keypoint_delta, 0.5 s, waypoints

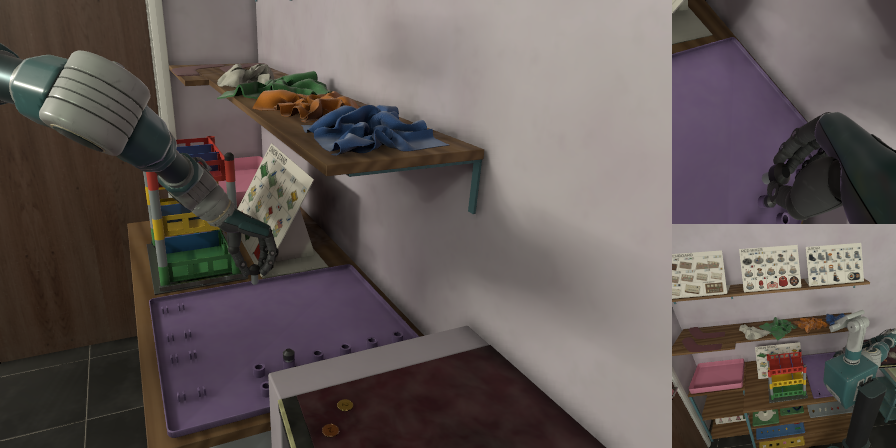R -162 486 938, 7 99 -9, 85 -2 53, 16, tips 15 32 124, 21 64 126, 4 63 125, -12 57 122, -28 59 109. Base. Camera 679, 0 38 92, 100 -1 0

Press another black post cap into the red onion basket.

R404387625519501511488501503t502516495i499489497m500495498r500501500l500501500 B500500500
